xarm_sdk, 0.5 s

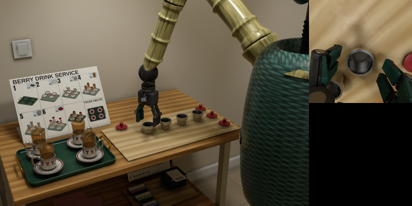R 590 -472 79, 1 0 -100, 94 -35 1, 78. Base. Camera 269 997 809, 18 -90 -39, -98 -19 0
arm.set_servo_cartesian([590.4, -471.5, 79.0, 179.5, -0.4, 69.7])
arm.set_gripper_position(592)
base.move(0.0, 0.0, 0.0)

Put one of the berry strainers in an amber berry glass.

arm.set_servo_cartesian([590.5, -472.1, 64.0, 179.5, 0.0, 69.7])
base.move(0.1, 0.1, 0.0)
